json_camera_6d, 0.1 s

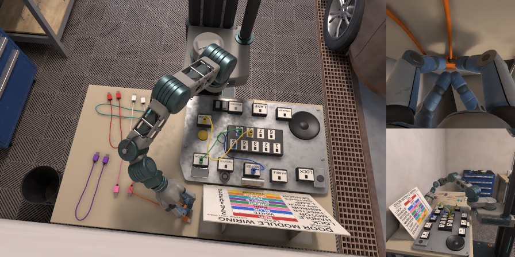R -23 300 1006, 54 64 55, 84 -45 -31, 12, tips 0 -22 156, 22 0 156, 0 9 150, -10 0 150. Base. Camera 1074, 1 -38 -93
{"arm": {"position": [-0.023, 0.300, 1.006], "rotation": [-0.049, -0.627, 0.777, 0.840, -0.447, -0.308], "gripper": 0.012, "thumb": [0.000, -0.022, 0.156], "index": [0.022, 0.000, 0.156], "middle": [0.000, 0.009, 0.150], "ring": [-0.010, 0.000, 0.150]}, "base": [0.000, 0.000, 0.000]}

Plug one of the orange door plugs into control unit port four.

{"arm": {"position": [-0.022, 0.287, 0.974], "rotation": [-0.064, -0.603, 0.796, 0.853, -0.447, -0.270], "gripper": 0.000, "thumb": [0.000, -0.005, 0.147], "index": [-0.003, 0.000, 0.141], "middle": [0.000, -0.002, 0.143], "ring": [0.002, 0.000, 0.143]}, "base": [0.000, 0.000, 0.000]}
